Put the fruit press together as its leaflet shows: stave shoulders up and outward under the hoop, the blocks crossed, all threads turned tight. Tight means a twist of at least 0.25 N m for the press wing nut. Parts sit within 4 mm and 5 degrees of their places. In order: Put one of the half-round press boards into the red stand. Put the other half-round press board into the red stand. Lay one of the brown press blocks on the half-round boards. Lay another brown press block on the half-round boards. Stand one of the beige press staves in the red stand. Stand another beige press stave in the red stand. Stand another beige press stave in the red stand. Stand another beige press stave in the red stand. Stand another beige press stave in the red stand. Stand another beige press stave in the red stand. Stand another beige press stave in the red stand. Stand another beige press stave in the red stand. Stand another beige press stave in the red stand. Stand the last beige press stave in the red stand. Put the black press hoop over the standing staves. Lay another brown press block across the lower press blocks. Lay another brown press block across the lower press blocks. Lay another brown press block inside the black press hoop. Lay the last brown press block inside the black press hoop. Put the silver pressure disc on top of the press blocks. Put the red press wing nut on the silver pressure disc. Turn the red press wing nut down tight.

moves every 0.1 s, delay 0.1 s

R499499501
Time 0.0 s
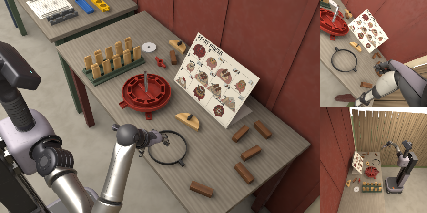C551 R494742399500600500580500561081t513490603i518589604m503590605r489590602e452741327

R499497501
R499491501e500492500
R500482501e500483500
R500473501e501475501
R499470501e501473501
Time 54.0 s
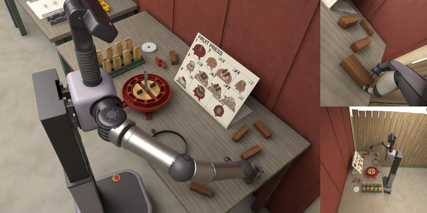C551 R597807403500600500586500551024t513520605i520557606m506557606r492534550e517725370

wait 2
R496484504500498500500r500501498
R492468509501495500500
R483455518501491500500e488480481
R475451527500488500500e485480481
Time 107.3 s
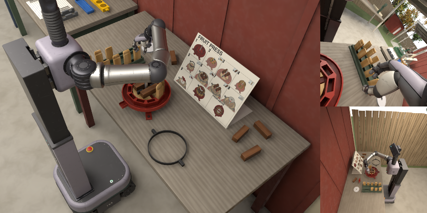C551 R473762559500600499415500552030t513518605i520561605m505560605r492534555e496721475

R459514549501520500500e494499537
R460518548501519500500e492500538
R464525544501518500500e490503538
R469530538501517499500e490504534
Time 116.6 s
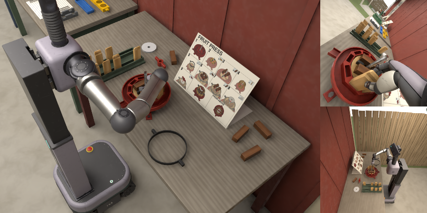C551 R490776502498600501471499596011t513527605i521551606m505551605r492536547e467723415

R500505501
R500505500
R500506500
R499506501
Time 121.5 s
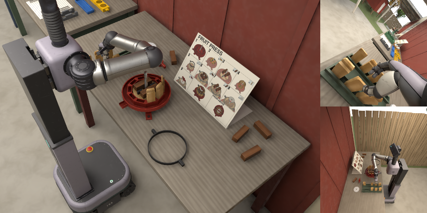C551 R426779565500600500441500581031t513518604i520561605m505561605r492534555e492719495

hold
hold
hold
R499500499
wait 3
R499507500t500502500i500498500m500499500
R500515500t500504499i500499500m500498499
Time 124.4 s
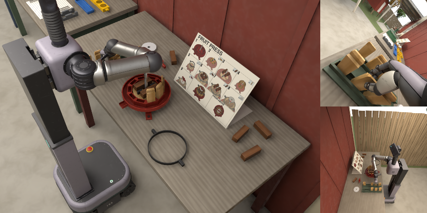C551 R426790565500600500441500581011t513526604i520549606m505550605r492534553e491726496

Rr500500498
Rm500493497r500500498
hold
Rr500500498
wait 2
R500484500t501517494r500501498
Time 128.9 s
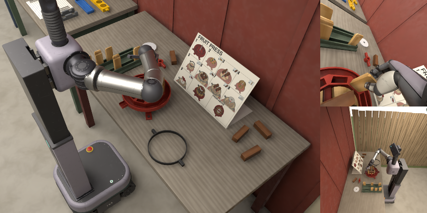C551 R489777543498600501534500594011t512526604i520549606m505550605r492536547e492719447

R499506501
R499506501
R499506500
R499506500
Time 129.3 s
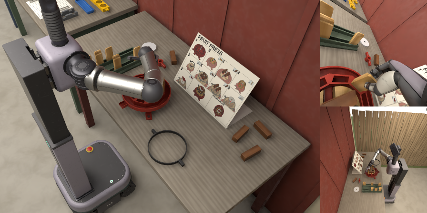C551 R489779543498600501534500594011t512526604i520549606m505550605r492536547e492720448

R499505500
R499503501
hold
hold
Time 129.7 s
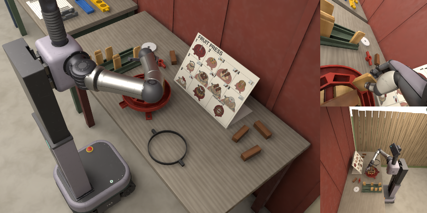C551 R489781543498600501534500594011t512526604i520549606m505550605r492536547e492720448

Rt502513496i499492497m500494497
Rt501504499i500497499m500498499
Rt500499500i500501500m500501500
Rt500498500i499502500m500502500
Rt500497500i500504500m500503500
Rt500496500i500504500m500504500
Rt500495500i500508500m500507500r500499504
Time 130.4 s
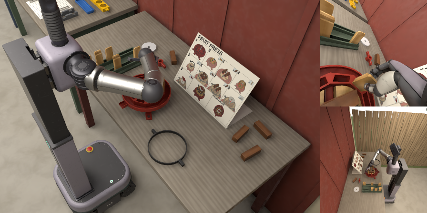C551 R489781543498600501534500594016t512523604i520551606m505552605r492536547e492720448

Rt500498500
Ri500504499r500499505
Rr500499504
Rr500499504
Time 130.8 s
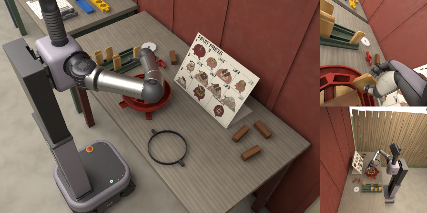C551 R489781543498600501534500594026t512520604i520558605m505559605r492535552e492720448

hold
hold
R499484500
R499467501500498500500t500498500i500502500m500502500e498491495
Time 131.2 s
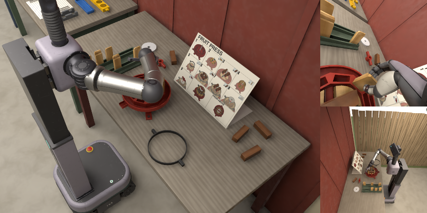C551 R489781543498600501534500594027t512520604i520559605m505559605r492534555e492720448

R497452505500492499500
R494448511499485499500
R489451523499480499500
R485459535500478500500
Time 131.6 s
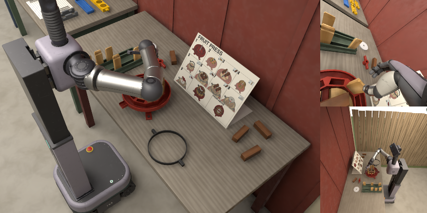C551 R488767544499600501527500596030t512518604i520560605m505561605r492534555e492716448

R480472545500478500500e509489543
R478484551500478500500e508494552
R476496553500478500500e506501557
R476504554500478500500
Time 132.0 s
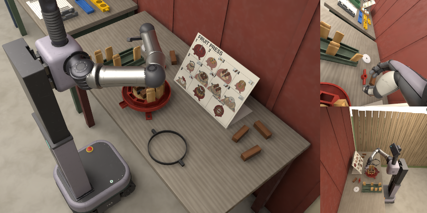C551 R482756558499600500500500600030t512518604i520561605m505561605r492534555e494711461

R475512553500478500500
R476518552501478499500
R477524550501478499500e492521554
R479530546501478499500
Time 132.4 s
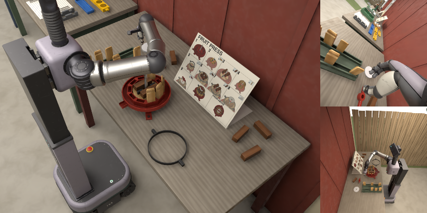C551 R474759577499600499473501596030t512518604i520561605m505561605r492534555e494713482

R481536540501478499500
R484540533501480499500
R489537521501485500500
R494530511501490500500
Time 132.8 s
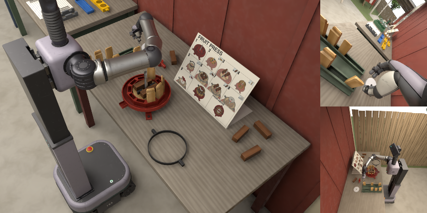C551 R467773593500600499447501585030t512518604i520561605m505561605r492534555e489724502

R498518503
hold
hold
hold
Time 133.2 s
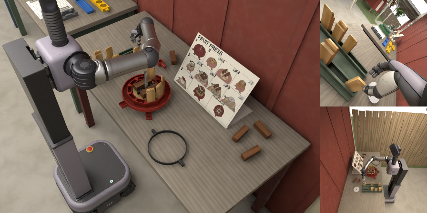C551 R467779594500600500442500581030t512518604i520561605m505561605r492534555e488727504

R499507500t501501500i500501500e499508501
R499514500t501505499i500498500m500498499
R499521499500499500500t500501500i500498500m500498500
R499523499t500505500m500497500
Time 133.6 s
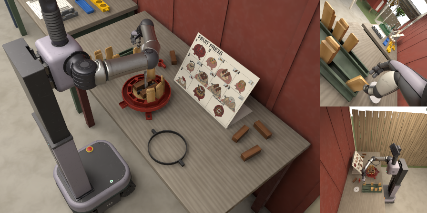C551 R467782594500600500442500581027t513520604i520560605m505560605r492534555e487729504

R499521499t501511498i500495499m500495499r500500498
R499517499t500499500i500500501m500501500r500500501
R499510499i500501501r500500501
Rm500503501
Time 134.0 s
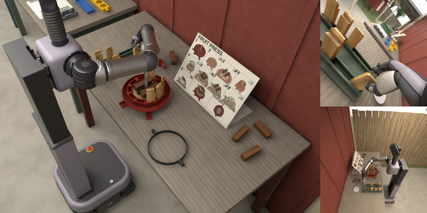C551 R467790594500600500441500581020t513525603i520558605m505557605r492534555e487733504

Ri500501500
hold
Rt500504500i500493499m500495500
Ri500494500
Ri500494500m500495500
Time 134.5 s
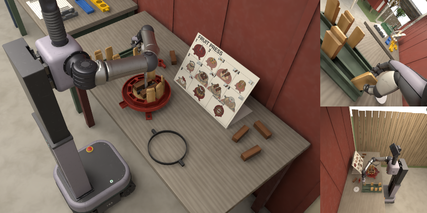C551 R467790594500600500441500581022t513522604i520556605m505557605r492534556e487733504

Rt500503500i500495500m500495500
Rt500503501i500494500m500495500
Ri500494500m500495500
Rt500498500i500499500m500495500
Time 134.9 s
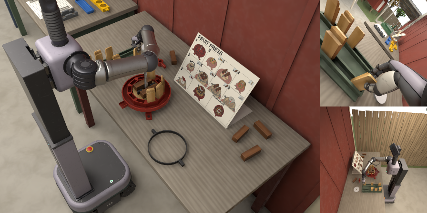C551 R467790594500600500441500581014t513524605i520550606m505551606r492534556e487733504

Rt500503499i500497499m500499499
Rt501511497i499495498m500498498r500500499
Rt502518495i498492497m500496497r500500497
Rt502520494i498490497m499493497
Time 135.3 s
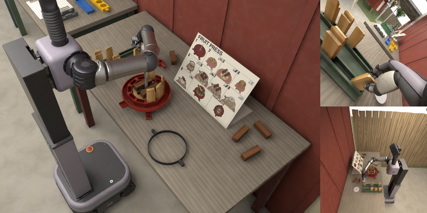C551 R467790594500600500441500581012t513525605i520549606m505550605r492534555e487733504

Ri498490496m499492497
Rr500500498
Rr500500498
Rr500500498
hold
Rr500500498
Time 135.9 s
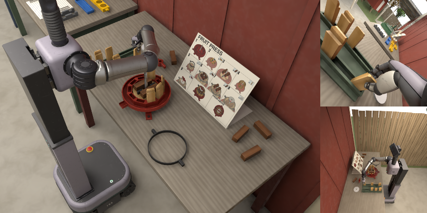C551 R467790594500600500441500581011t512526605i520549606m505549605r492534550e487733504

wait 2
R499485500r500501498
R498470498500498499500
R491458490500493499500e507482492
R482456480499487500500
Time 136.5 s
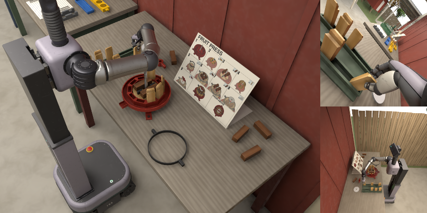C551 R466784594501600500440500580011t512526605i520549606m505549605r492535548e488729503

R474461468499483500500r500501499
R470466460500482500500
R469472453500481500500e511490473
R470476449500481500500e510495471
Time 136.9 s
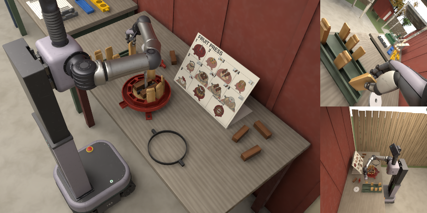C551 R458771583501600501426500567011t512526605i520549606m505550605r492536547e492724495

R474480445499480501500
R479484442499480501500
R487487440499480500500
R494488438499480500500
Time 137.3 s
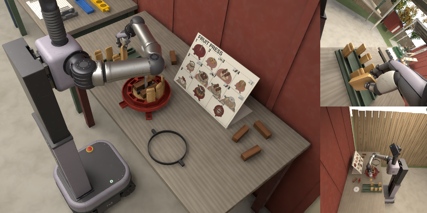C551 R450764564501600501412500548011t512526605i520549606m505550605r492536547e495722483

R502491438499480500500e504503454
R509495438499481501500
R516500440499481501500
R521504442499480500500
